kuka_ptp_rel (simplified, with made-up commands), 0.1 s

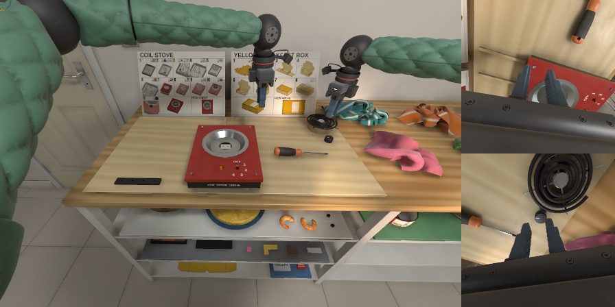R joints 113 57 -111 101 102 -86 2, 782 -377 129, -1 0 -100, 64 -77 -1, 25. L joints 111 18 -103 93 111 -81 -13, 767 -100 181, -1 -5 -100, -100 -9 1, 25. Torso joints 589. Base. Camera 148 -2 476, 75 1 -66, 2 -100 0

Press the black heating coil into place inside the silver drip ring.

R: PTP_REL {A1 -0.26, A2 0.70, A3 0.10, A4 -1.46, A5 -0.24, A6 -0.36, A7 -3.39}
L: PTP_REL {A1 -1.15, A2 -2.80, A3 0.37, A4 -3.84, A5 -0.41, A6 -0.68, A7 -5.69}
SET_torso({t1 1.0})
